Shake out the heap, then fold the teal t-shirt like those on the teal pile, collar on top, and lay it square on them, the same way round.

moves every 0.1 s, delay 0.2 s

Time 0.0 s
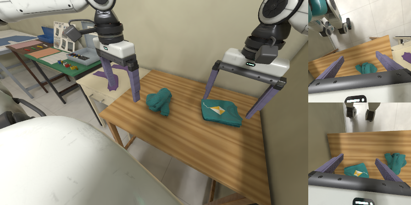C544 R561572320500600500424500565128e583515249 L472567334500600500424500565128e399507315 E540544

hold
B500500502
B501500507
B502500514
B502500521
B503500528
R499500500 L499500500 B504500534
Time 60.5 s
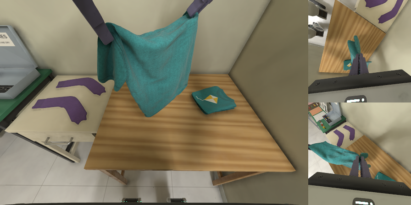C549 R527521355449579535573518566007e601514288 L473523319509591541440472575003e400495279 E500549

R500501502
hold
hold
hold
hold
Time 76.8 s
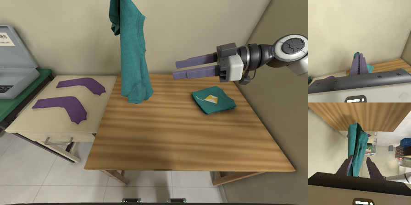C549 R517556335410535525474500404055e627544263 L480507352512530595599500488003e399500282 E500549

hold
hold
hold
hold
hold
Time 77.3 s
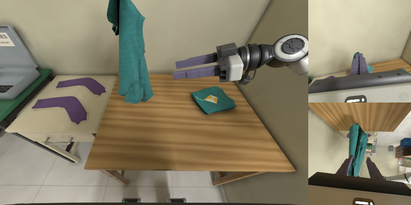C549 R517556335410535525474500404055e627544263 L480507352512530595599500488003e399500282 E500549

hold
hold
hold
hold
hold
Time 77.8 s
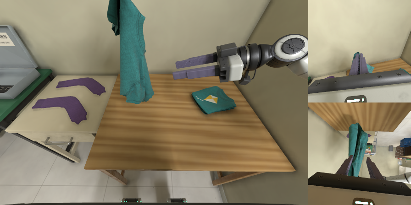C549 R517556335410535525474500404055e627544263 L480507352512530595599500488003e399500282 E500549

hold
hold
hold
hold
hold
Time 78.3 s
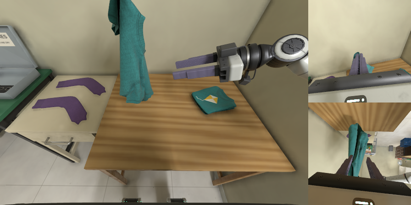C549 R517556335410535525474500404055e627544263 L480507352512530595599500488003e399500282 E500549

hold
hold
hold
hold
hold
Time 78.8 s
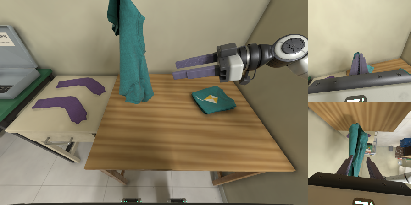C549 R517556335410535525474500404055e627544263 L480507352512530595599500488003e399500282 E500549

hold
hold
hold
hold
R494503502500501500497
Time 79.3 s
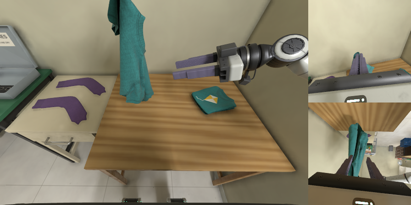C549 R517556335410535525474500404055e627544263 L480507352512530595599500488003e399500282 E500549

R488507504500501500493
R484509505
R483510506500500500489e491500514
R481511505
R480510506500500500496
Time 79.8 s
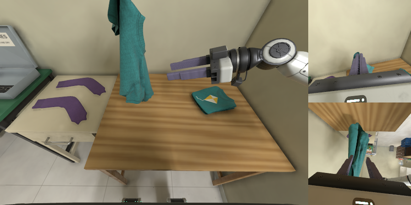C549 R511559337410535525473500404044e624545267 L480506352512531595599500488003e399500281 E500549

R479510507
R479511507500500500495
R478510507
R478510506
R478510506
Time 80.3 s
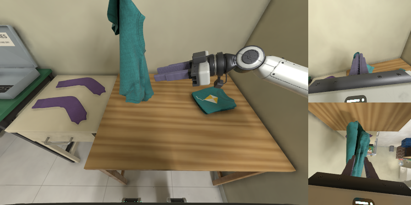C549 R499565341410535525473500404035e618547276 L480506352512530595599500488003e399500281 E500549

R479509506
R480508506
R482507506e487497512
R483507505e489497510
R485505504
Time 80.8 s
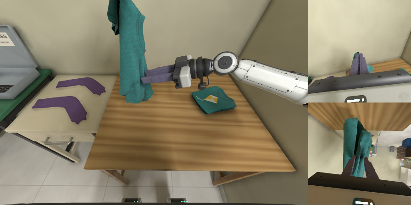C549 R487570345410535525473500404035e610548283 L480506352512530595599500488003e399500281 E500549

R491503502
hold
R501500500
hold
hold
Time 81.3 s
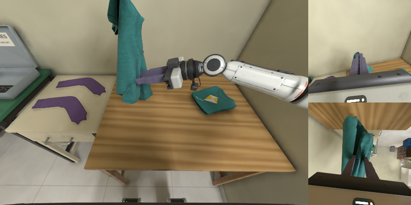C549 R484571345410535525473500404035e607548286 L480506352512530595599500488003e399500282 E500549

hold
hold
hold
hold
hold
